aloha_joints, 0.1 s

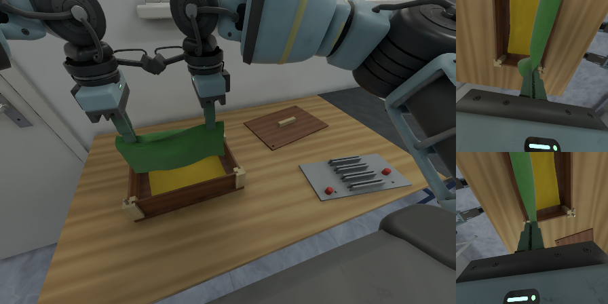R joints 136 22 -92 87 -72 97 156, 512 -86 252, -1 0 -100, 100 -1 -1, 3. L joints 153 18 -118 85 -53 81 144, 520 93 252, -1 2 -100, -100 1 1, 2. Torso joints 415. Base. Head -18 45. Camera 187 -25 484, 67 -22 -71, -31 -95 0
[2.675, 0.307, -2.068, 1.488, -0.924, 1.420, 2.520, 0.02, 2.367, 0.391, -1.599, 1.520, -1.250, 1.693, 2.725, 0.02, 0.415, 0.000, 0.000, 0.000, -0.315, 0.788]

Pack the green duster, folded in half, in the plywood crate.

[2.659, 0.296, -2.070, 1.455, -0.929, 1.424, 2.503, 0.01, 2.357, 0.377, -1.604, 1.483, -1.260, 1.693, 2.700, 0.05, 0.415, 0.000, 0.000, 0.000, -0.315, 0.788]
